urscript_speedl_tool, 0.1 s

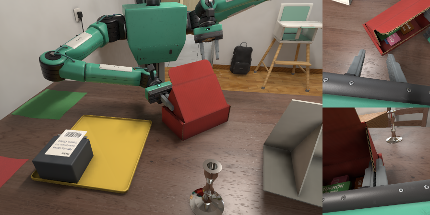R 32 407 643, 48 15 -86, -88 4 -48, 2. L 192 288 820, 6 82 -57, -97 19 17, 44. Base. Camera 504, -1 54 84, 100 2 0

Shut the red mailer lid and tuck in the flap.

speedl(in_tool([0.000, 0.000, 0.000, 0.00, 0.00, 0.00]), a=5) # right
rq_move(255) # right
speedl(in_tool([0.136, -0.055, -0.038, -0.63, -0.58, 0.90]), a=5) # left
rq_move(153) # left
set_base([0.000, 0.000, 0.00])
